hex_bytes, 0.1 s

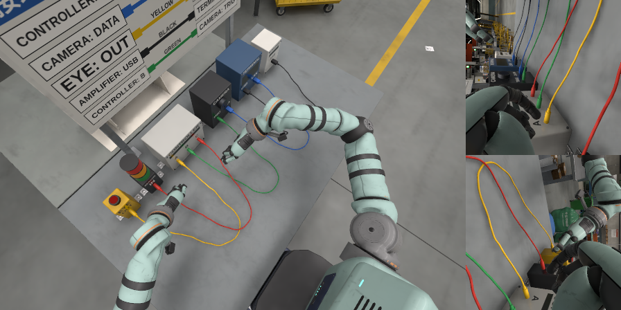R 4 660 292, -45 84 31, -57 0 -82, 35, tips 13 7 94, 13 72 94, 5 37 62. L -180 712 155, -44 82 37, -64 0 -77, 35, tips 13 -7 93, 13 -72 95, 5 -36 62. Base. Camera 821, 2 92 38, 100 -2 0

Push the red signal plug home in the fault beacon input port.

8008008008008008008FD8008008008008008008008008008397F170D800800800915800800800800800800800800800800800800
